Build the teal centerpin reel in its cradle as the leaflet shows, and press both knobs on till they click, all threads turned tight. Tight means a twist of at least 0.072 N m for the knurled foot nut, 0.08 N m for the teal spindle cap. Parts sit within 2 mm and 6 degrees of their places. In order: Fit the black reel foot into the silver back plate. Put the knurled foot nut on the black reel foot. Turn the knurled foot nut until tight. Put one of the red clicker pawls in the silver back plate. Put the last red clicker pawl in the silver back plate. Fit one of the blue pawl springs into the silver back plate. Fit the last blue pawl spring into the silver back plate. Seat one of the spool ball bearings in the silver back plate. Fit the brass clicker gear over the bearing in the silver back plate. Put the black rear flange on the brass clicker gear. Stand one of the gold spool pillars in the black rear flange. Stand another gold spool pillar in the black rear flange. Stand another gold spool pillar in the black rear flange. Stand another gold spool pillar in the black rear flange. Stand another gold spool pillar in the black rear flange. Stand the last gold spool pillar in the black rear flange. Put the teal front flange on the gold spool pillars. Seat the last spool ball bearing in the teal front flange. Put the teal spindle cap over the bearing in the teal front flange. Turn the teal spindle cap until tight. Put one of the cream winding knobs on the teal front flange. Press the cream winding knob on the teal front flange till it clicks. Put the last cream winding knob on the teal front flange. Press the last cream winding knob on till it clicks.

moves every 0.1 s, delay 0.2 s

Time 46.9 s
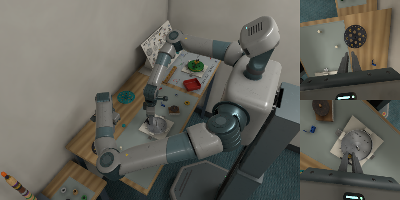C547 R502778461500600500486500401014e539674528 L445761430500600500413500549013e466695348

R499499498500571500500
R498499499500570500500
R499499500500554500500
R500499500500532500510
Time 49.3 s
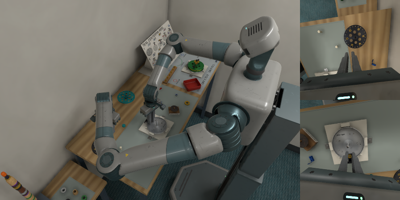C547 R501778460500600500422500437014e540678528 L445761430500600500413500549013e466695347

R502499501500498500505
R502500501500468501500
R503500501500446500500
R504499502500435500500
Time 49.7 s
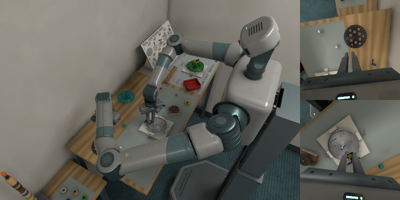C547 R501778460500600500407500463019e541680528 L445760430500600500413500549013e466695348

R504498503500431500500
R504499503500429500500e496485498
R503499504500429500500e496484498
R501499504500430500500e495485496
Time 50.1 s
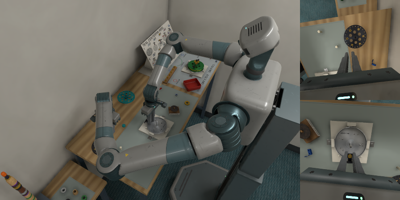C547 R502778460500600500450500413019e540677528 L445761430500600500413500549013e466695347

R500499503500446500500
R498499503500466501500
hold
hold
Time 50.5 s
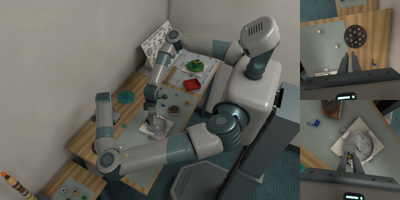C547 R502778461500600500517500401019e539672527 L445761430500600500413500549013e466695347

R501499501
R501499501
R501499501500502500481
R501499500500517500500
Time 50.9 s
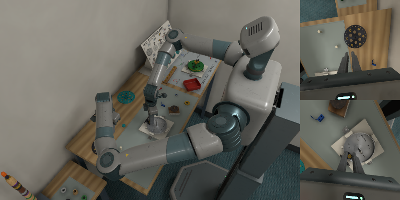C547 R502778461500600500525500403019e539672527 L445761430500600500413500549013e466695348

R501499498500536500500
R501499497500553500500
R501499497500562500500
R500499497500565500500
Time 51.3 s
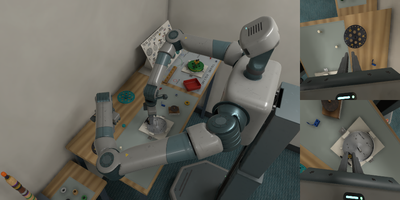C547 R502778461500600500505500400015e539673527 L445761430500600500413500549013e466695348

R500499498500565500500
R500499498500556500500e502510500
R500499499500544500500
R500499499500533500500
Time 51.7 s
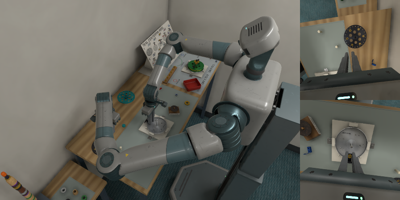C547 R502778460500600500441500420015e540677528 L445761430500600500413500549013e466695347

R501499499500526500500
R501499500500518501500
R501499500500511501500
hold
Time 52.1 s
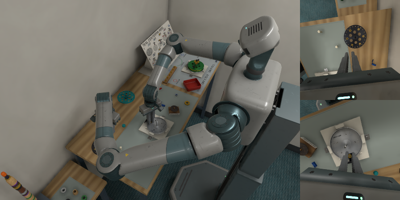C547 R501778460501600500416500446014e540679528 L445761430500600500413500549013e466695347

hold
hold
hold
R502499501500506500500
R501499500500510500500
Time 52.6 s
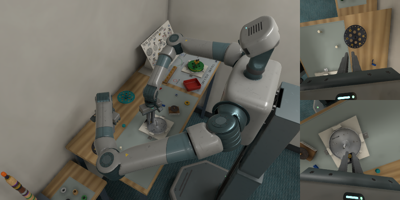C547 R501778460500600500412500452014e541679528 L445761430500600500413500549013e466695347

R501499500500514500500
R501499500500515500500
R501499500500512500500
hold
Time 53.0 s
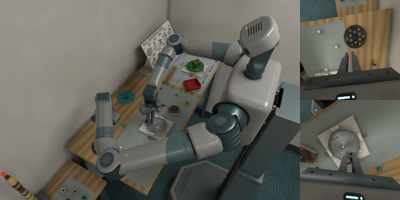C547 R501778459500600500408500460014e541680528 L445761430500600500413500549013e466695347

hold
hold
hold
R503499501500481500510
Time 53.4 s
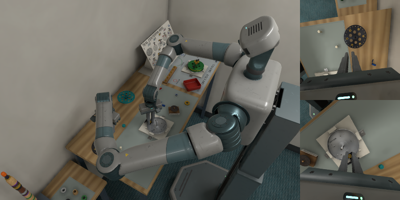C547 R501778459500600500406500467014e541681528 L445761430500600500413500549013e466695347

R504499502500460500505
R504499502500442500500
R503500503500434500500
R503499503500432500500
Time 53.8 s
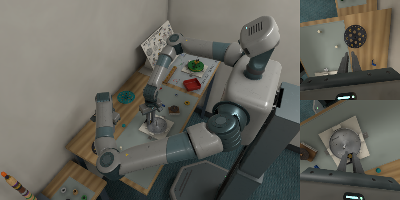C547 R501778460500600500416500447019e541680528 L445761430500600500413500549013e466695348

R503499503500431500500e495483497
R503499504500430500500
R502499504500433500500
R500499503500451501500
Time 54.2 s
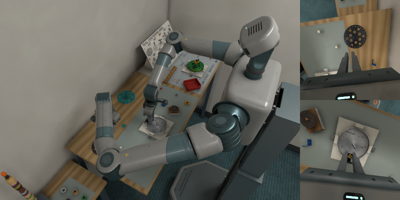C547 R502778460500600500473500404019e540676528 L445761430500600500413500549013e466695347

R500499502500475500481
R501499500500508500500
R501499498500535500500
R501499498500554500500
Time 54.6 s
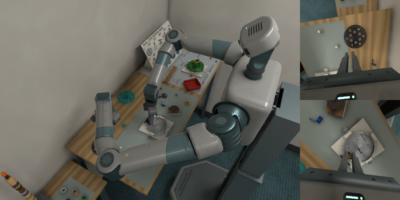C547 R502778461500600500521500402015e539672527 L445761430500600500413500549013e466695347

R500499497500563500500
R500499497500566500500
R500499498500565500500
R500499498500554500500
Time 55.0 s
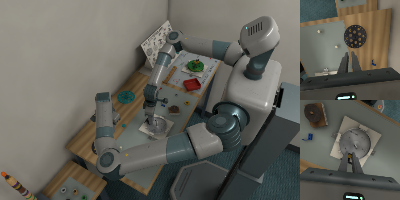C547 R502778460500600500468500405015e539675528 L445761430500600500413500549013e466695347

R500499499500541500500e501507500
R500499499500532500500
R501499500500525501500
R501500500500518500500
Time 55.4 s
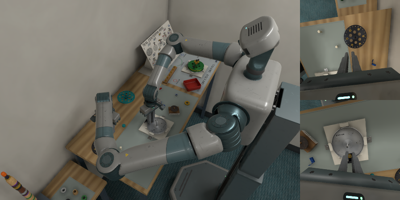C547 R501778460500600500423500436014e540679528 L445761430500600500413500549013e466695347

hold
hold
hold
hold
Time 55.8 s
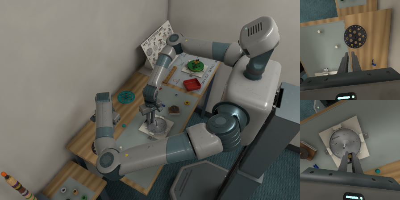C547 R501778460500600500413500452015e541679528 L445761430500600500413500549013e466695347

hold
R502499500500505500500
R501499500500510500500
R501499500500514500500
R501499501500515500500
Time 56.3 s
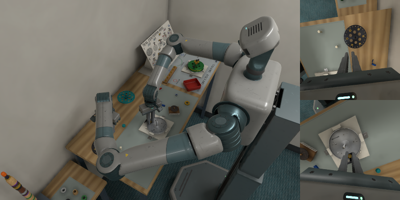C547 R501778459500600499411500454015e541679528 L445761430500600500413500549013e466695347

R501499501500511500500
R502499501501507500500
hold
hold
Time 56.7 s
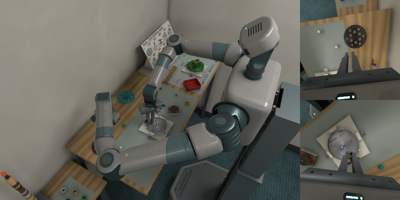C547 R501778459500600499406500467014e541680528 L445761430500600500413500549013e466695348

hold
R502499500500500500500
R502499500500500500510
R502499501500500500506
hold
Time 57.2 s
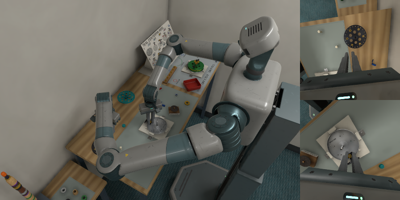C547 R501778459500600500405500468014e541681528 L445761430500600500413500549013e466695347

R501500500
R501498500
R501490500500501500500
R503479502500503500500
R509462510500509500500
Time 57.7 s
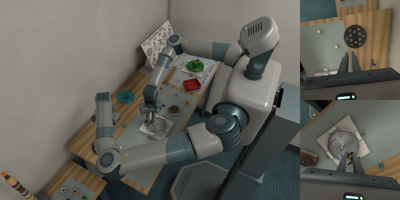C547 R501778460500600500405500468020e541681528 L445761430500600500413500549013e466695348

R517448522500516500500
R528444537499523500500
R538447551499528500504e545465552
R546456561499533500500e557470557
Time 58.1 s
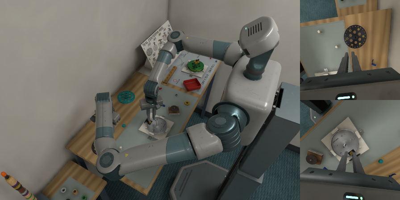C547 R503769462500600500403500476020e543675532 L445761430500600500413500549013e466695347

R551465567499537500500e568475559
R554473570499540499500
R555479572499543499500
R556484573499545499500
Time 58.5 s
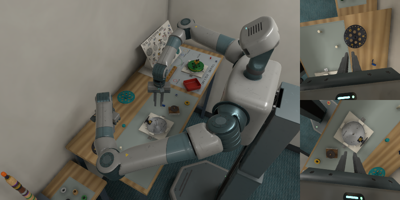C547 R515754479499600499400499509024e559665549 L445761430500600500413500549013e466695347

R556488574500547500500e594495541
R556491574500549500500e598495533
R556493574500551500500
R556496573500552500500
